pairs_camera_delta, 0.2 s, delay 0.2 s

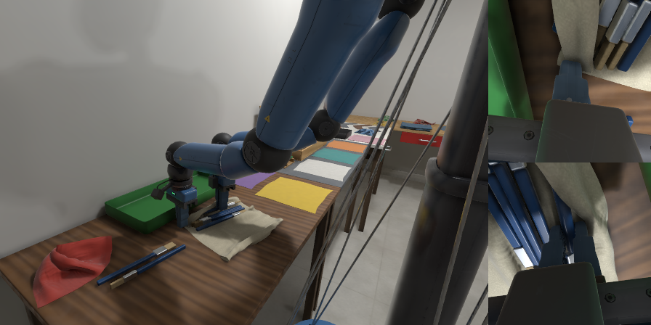R -80 151 905, -5 95 31, -59 -28 76, 13. L -193 188 798, -5 95 32, 73 25 -63, 0. Base. Camera 456, 4 -95 -32

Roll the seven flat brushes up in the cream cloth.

R: position x=+5 y=-1 z=+4 rotation rx=+0.0 ry=+0.1 rz=-0.1 grip=-13 | L: position x=+0 y=+3 z=+1 rotation rx=-0.2 ry=+0.0 rz=+0.0 | base forward=+0 left=+0 turn_left=+0.0
